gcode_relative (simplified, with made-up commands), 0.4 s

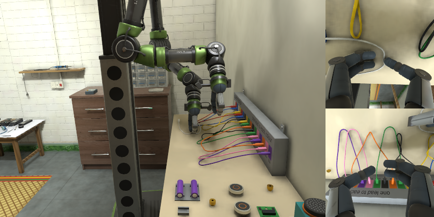R 290 -319 933, 1 -7 -100, 8 99 -6, 16, tips 0 -17 130, 12 16 130, -12 16 130. L 216 -172 806, -4 -7 -100, -6 -100 8, 17, tips 0 18 129, 12 -17 131, -12 -17 131. Base. Camera 52 -1228 1225, 3 96 -27, 100 -4 -5

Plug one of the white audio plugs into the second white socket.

T1 G91 G1 X0.0 Y0.0 Z0.0 A0.0 B0.0 C0.0 S16.3
T2 G91 G1 X-0.3 Y-0.1 Z6.7 A0.0 B0.0 C0.0 S17.0
